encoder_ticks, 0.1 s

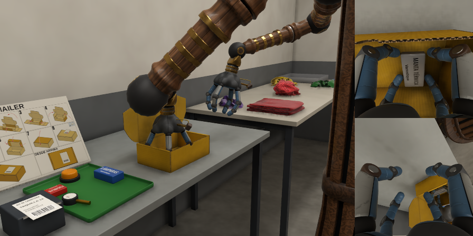R joints 77 80 -116 122 69 -57 -41, 542 -302 944, 17 26 -95, -5 97 26, 84, tips 0 -52 179, 52 0 179, 0 52 179, -52 0 179. L joints 36 47 -96 95 46 -89 12, 585 43 804, 0 0 -100, -64 77 0, 91, tips 0 56 178, 56 -2 178, 2 -55 178, -54 2 178. Torso joints 457. Base. Camera -190 1010 1255, 58 -78 -23, -80 -60 -2
2922,2956,732,3442,2834,1403,1579,84,0,-52,179,52,0,179,0,52,179,-52,0,179,2455,2578,950,3130,2573,1039,2187,91,0,56,178,56,-2,178,2,-55,178,-54,2,178,457,0,0,2048

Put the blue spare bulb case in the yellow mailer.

2922,2956,732,3442,2834,1404,1579,84,0,-52,179,52,0,179,0,51,179,-52,0,179,2456,2578,950,3132,2573,1038,2188,93,0,56,179,56,-1,179,1,-56,179,-56,0,179,457,0,0,2048
